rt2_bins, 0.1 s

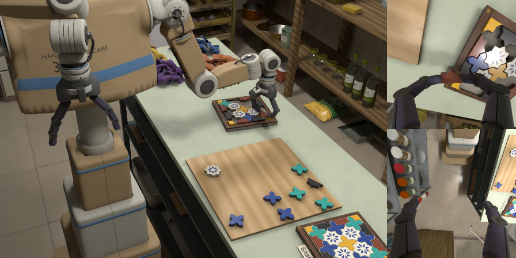R 401 -83 1239, 0 0 -100, 0 100 0, 126, tips 0 -74 146, 0 74 147. L 36 655 864, 0 0 -100, -96 -30 0, 35, tips 0 26 130, 0 -25 131. Base. Camera 1271 -207 1843, -74 34 -58, 41 91 0

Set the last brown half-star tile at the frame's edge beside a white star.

0 128 128 128 128 128 128 0 128 128 128 128 128 128 119 134 128 128 128 114 214 128 128 128 128 128 128 128 128 128
